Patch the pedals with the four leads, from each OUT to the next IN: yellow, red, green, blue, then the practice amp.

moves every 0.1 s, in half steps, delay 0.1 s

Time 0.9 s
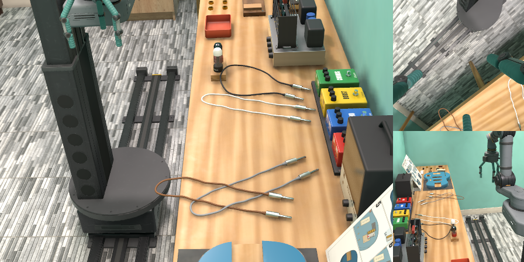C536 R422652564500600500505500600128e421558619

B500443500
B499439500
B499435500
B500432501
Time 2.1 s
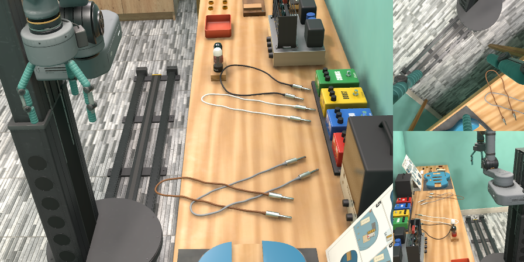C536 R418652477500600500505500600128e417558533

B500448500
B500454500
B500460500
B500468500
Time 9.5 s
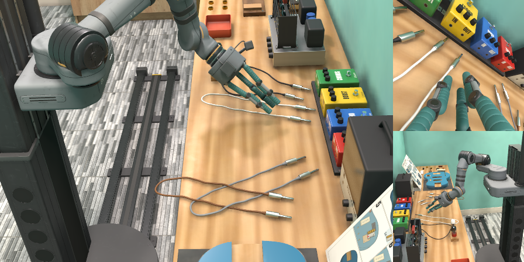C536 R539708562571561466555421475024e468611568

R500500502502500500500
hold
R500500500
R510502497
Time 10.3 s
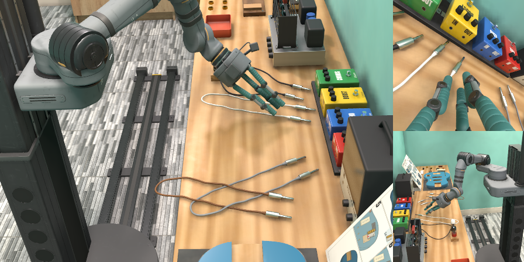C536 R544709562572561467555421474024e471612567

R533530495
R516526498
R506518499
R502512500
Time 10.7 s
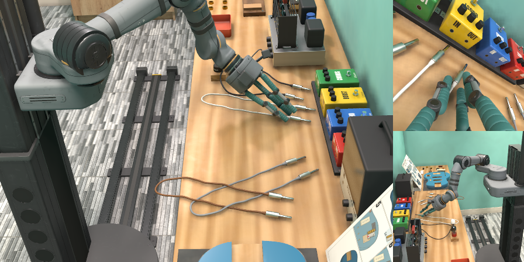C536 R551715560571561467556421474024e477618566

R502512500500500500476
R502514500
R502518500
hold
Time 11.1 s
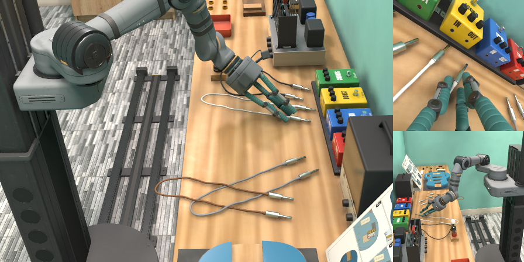C536 R551715561572560466555420475016e477619567

R501512494
hold
R500512496502500502500
hold
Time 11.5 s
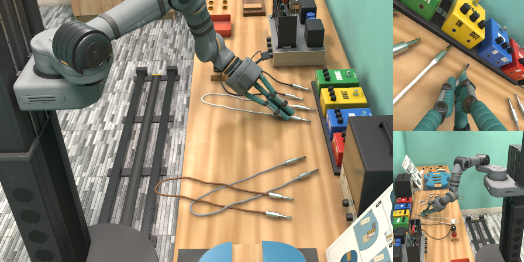C536 R551716561573560467555420475009e477619567

hold
hold
hold
R500502496502492502500
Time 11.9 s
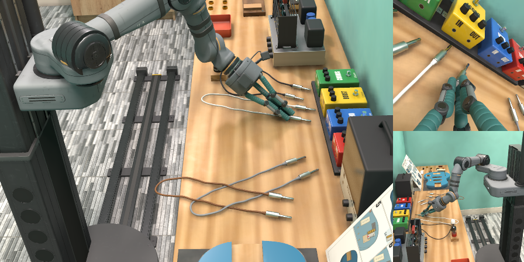C536 R551716561573560467555420475008e477619567

R500492496502484502500
R502478496500476502500
R504466502500470500500
R510466505500468500500
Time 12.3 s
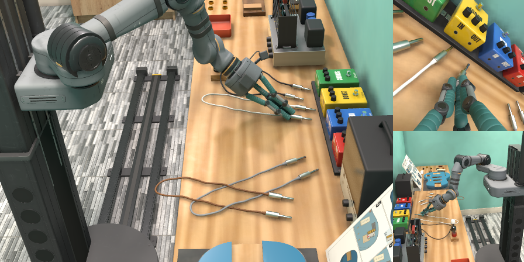C536 R552713560576561477558421482008e474614559

R518474506500470500500
R518490504500474500500
R512502501500480500500
R506504501500488500500
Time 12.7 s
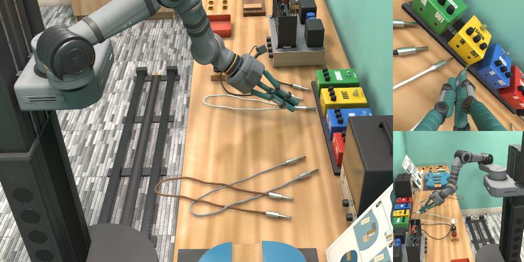C536 R554708561579561492561421494008e473611552

hold
hold
hold
hold
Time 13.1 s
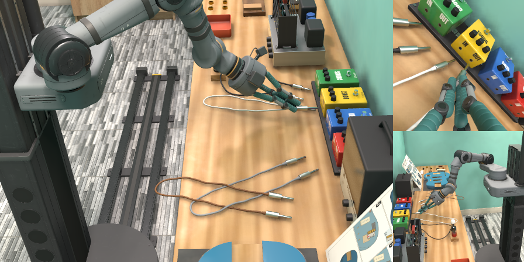C536 R555709561579561496561421497008e473612550

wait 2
R508500499500498500500
R516500498
R518502498
R514500499
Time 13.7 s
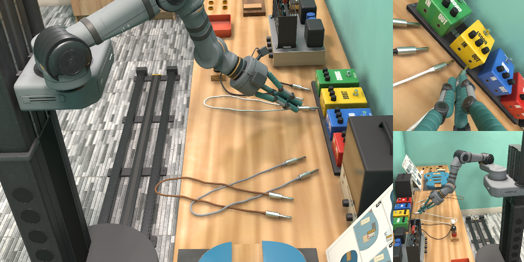C536 R557709561579561497561421497008e474612549

R514498499
R518498500
R524500500
R530500497
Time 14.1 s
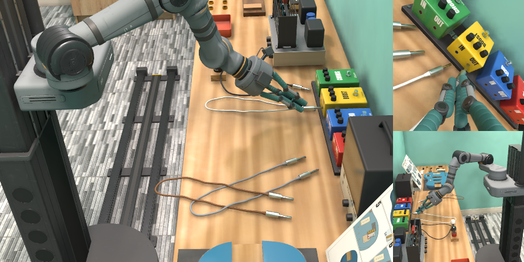C536 R560709561579561497561421497008e476613549

R534496497
R540494498
R542494498
R543494496
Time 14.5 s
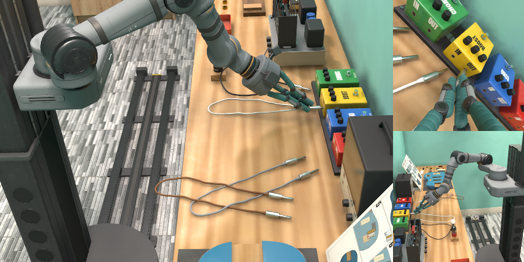C536 R565709561578563497563422497008e480613548

R532494497501500494500
R530492497
R522494498
R512494497
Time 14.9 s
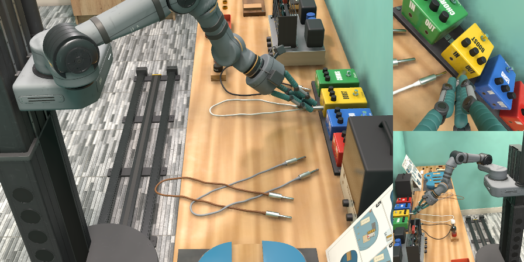C536 R567709561577564497564423497008e481613548

R504496498
R498496498e484508496
R496496498
hold
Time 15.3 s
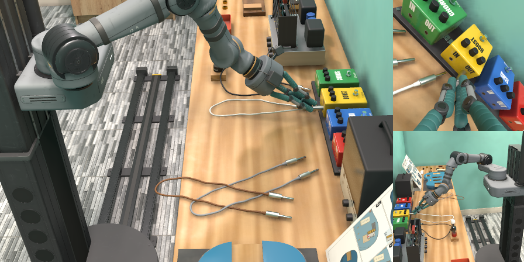C536 R567709561579562497562421497008e479615548

hold
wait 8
R498494500500500500516
R498490500
R494478499500502500500
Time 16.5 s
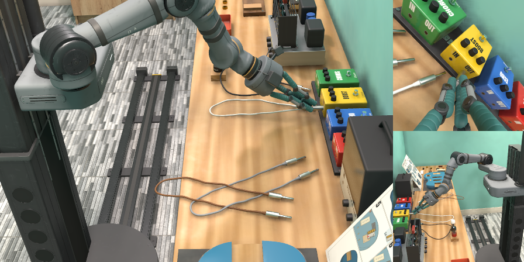C536 R567709561579561497561421497010e479614548

R488474503500508500500
R476472518500516500500
R461478532500524500500
R447490545500530502500
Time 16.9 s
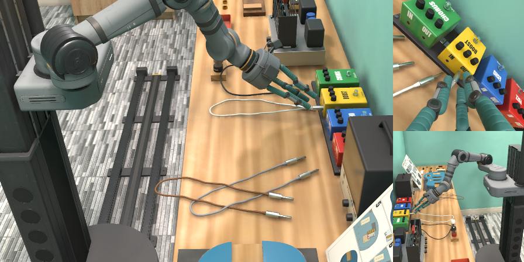C536 R563703563579561491561421492024e476608554

R439504552500530502500
R443520549498530502500
R452530539498530502500
R465530529500528502500
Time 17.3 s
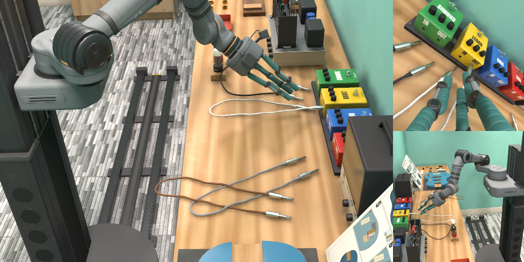C536 R552703572575562477559421481024e474608567

R478524520500524500500
R487514509500514500500
hold
R500500500
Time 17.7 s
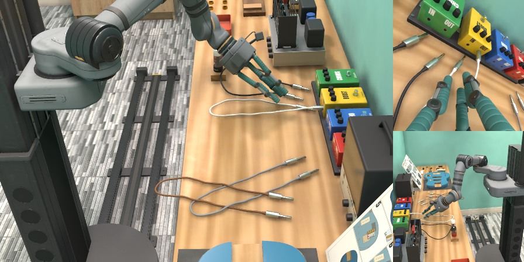C536 R547709577570562465555422471024e475613578

hold
R504500500
R522502496
R541506492500502500500
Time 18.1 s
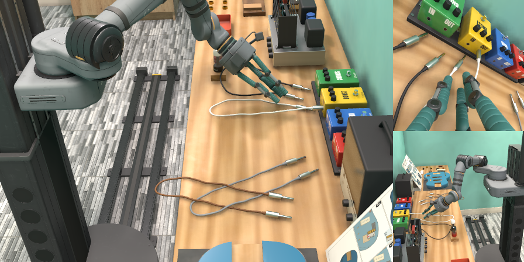C536 R547709577570562465555422471024e475613578

R549518491
R545528492498502500500
R529526495
R510520499
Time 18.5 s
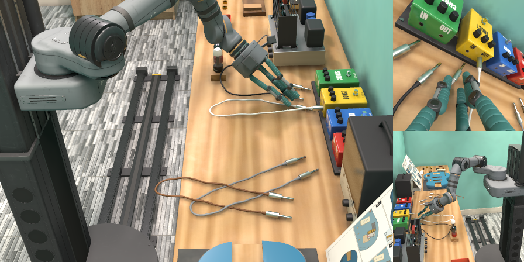C536 R557713575569562463555422471024e482620578

R502512500
R500506500502500500476
R500506500502500500500
R498508502
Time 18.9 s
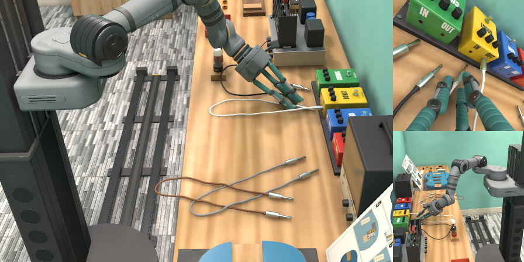C536 R558715575569562463554422470023e483621578

R500508504
hold
hold
hold
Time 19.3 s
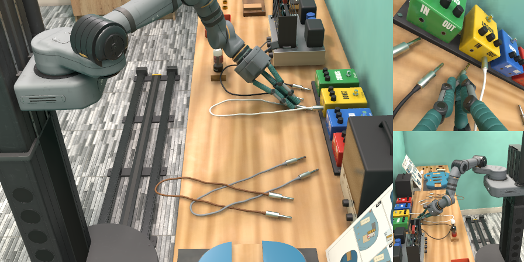C536 R557716575569562463554421470010e483622579

hold
hold
hold
hold
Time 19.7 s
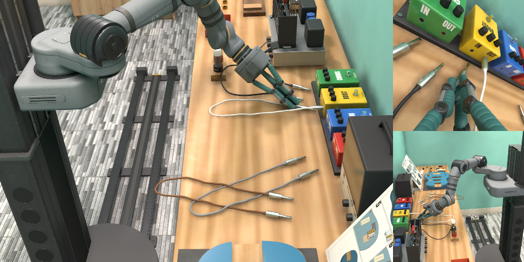C536 R558716575569562463554421470008e483622578

hold
R498484498
R494462495
R490440483500496500500
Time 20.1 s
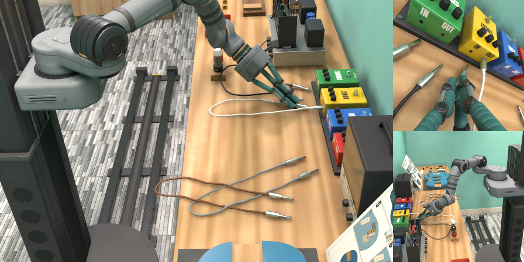C536 R557713575569562463555422470008e482620578

R487434467498494500500
R488454435498488500500e473450433
R489480408500484500500e471470409
R491496393500482500500
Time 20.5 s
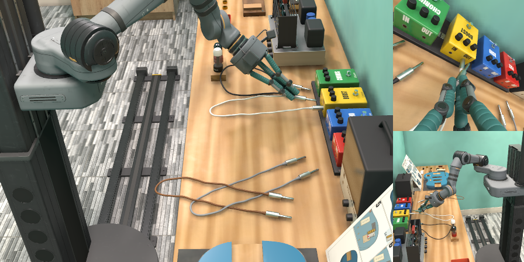C536 R554702562573562469557421476008e476607563

R489500392500480500500
R488502394500480500500
R490500395500480500500
R490500395500480502500
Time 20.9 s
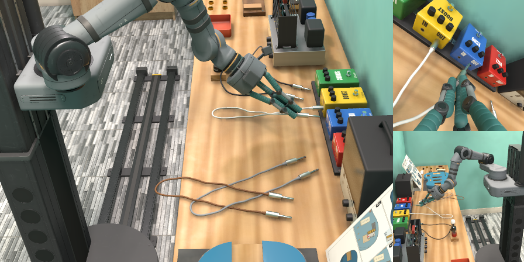C536 R552702539576561480559421484008e471605542

R492504397500480502500
R499516413502480500500
R505528434502482500500
R510532461500484500500
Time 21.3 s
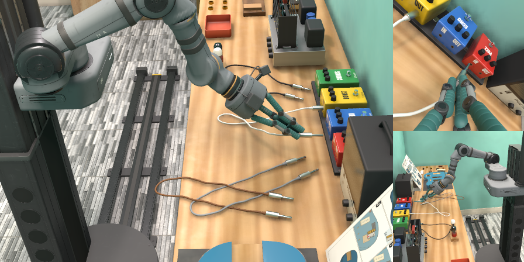C536 R551705520578562491562422492008e468607523

R510528481498486500500
R507516493
hold
hold
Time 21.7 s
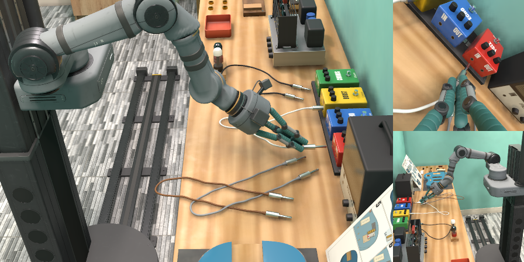C536 R552710517578562496562422496008e469610518

R500498502
hold
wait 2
R502498502
hold
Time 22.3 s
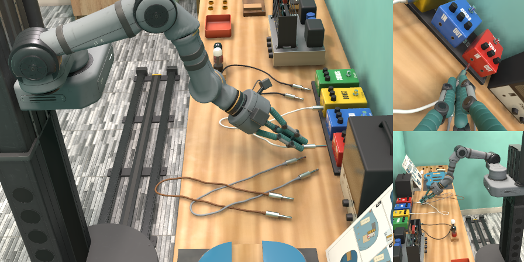C536 R552709517578562495562422497008e469610518

R500500500
hold
hold
hold
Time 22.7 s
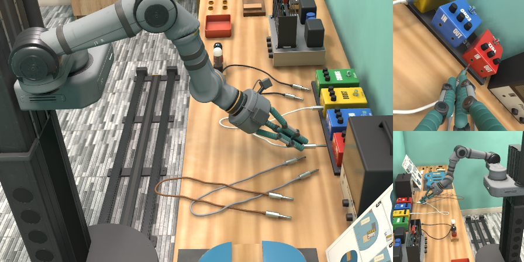C536 R552709517578562495562422497008e469610518

hold
R508500499500498500500
R517502496500496500500
R517502496
R514500497
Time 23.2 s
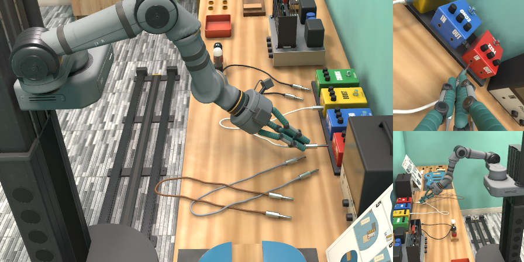C536 R554709517578562496562422497008e470611518

R516498502
R518500500
R524500498
R530498497
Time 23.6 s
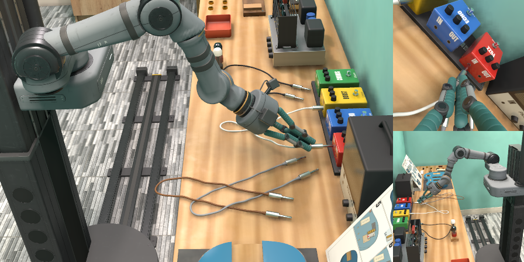C536 R558709517578562497562422498008e472612517

R532498497
R540494498
R542494498500500496500
R547492497
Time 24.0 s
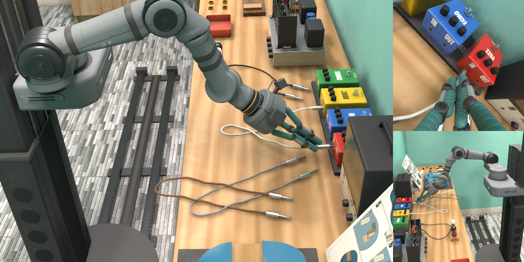C536 R563709517577564497564423497008e476613517

R532496497
R528494497
R518494498
R508496499
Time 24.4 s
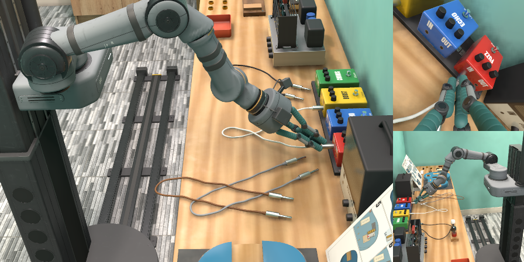C536 R564709516577564498564423497008e476613516

R500496498
R496498500
R494498499
hold
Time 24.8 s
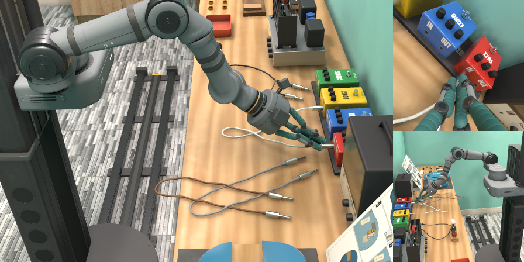C536 R564709516578562497562422498008e475613517

hold
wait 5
R496496500500500500516
R498490500
R496478500
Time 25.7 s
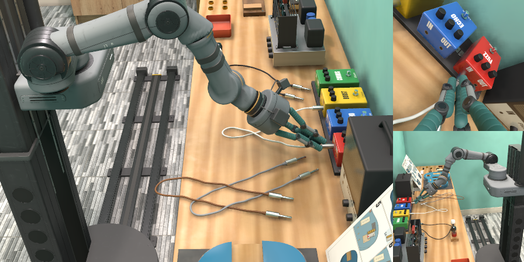C536 R564709516579562497562421497010e475613517

R491470505
R487466525500502500500
R485466549500506500500
R486480575500510500500
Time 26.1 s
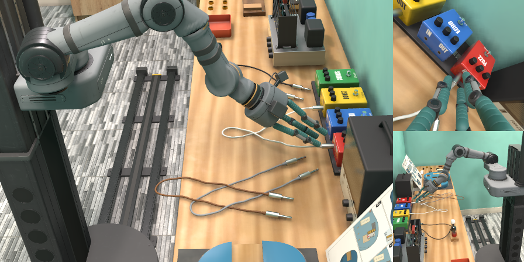C536 R562702520579562497561421497024e472606521

R489496591500514500500
R488504597500516502500
R486502597500516502500
R486500599500516500500
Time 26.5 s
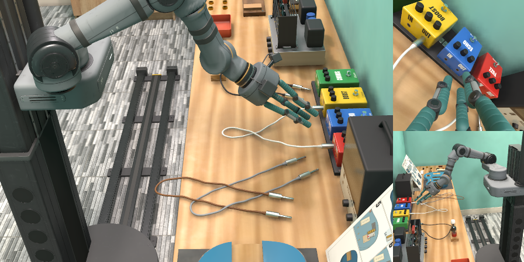C536 R559701539578562489561422490024e474604539

R488502599498518500500
R488502599498518500500
R488502599500516500500
R488500597500516500500
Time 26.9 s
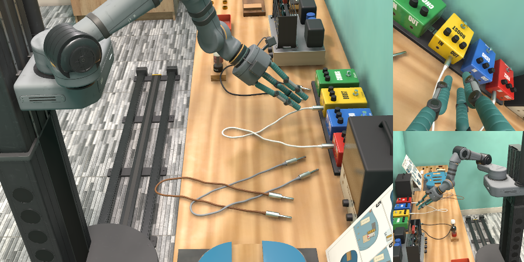C536 R557701558576562481560422484024e476604555

R488502597500516500500
R488502599500518500500
R486502597500518500500e501524589
R486502597500516500500
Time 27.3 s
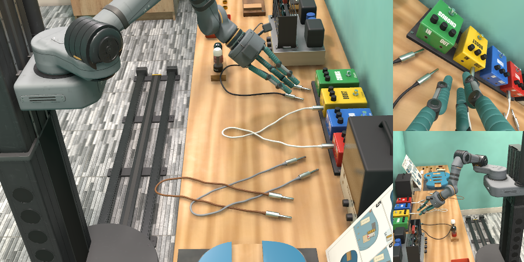C536 R555701579573562472558422476024e477607575

R486504595500516500500
R489512585500516500500
R491522571500514500500
R493526552500512500500
